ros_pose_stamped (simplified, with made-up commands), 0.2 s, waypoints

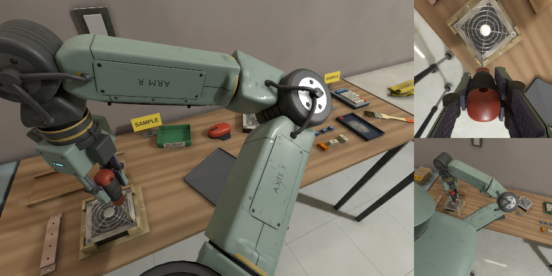R 491 83 210, 0 0 -100, 82 -57 0, 31. Base. Head -20 44. Camera 233 -28 539, 68 -25 -69, -34 -94 0
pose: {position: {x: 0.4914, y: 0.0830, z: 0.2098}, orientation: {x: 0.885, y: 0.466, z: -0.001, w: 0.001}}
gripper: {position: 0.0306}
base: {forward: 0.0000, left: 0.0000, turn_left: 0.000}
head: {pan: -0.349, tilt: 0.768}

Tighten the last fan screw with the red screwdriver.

pose: {position: {x: 0.4902, y: 0.0856, z: 0.2104}, orientation: {x: 0.736, y: 0.677, z: -0.001, w: 0.002}}
gripper: {position: 0.0215}
base: {forward: -0.0002, left: 0.0001, turn_left: 0.000}
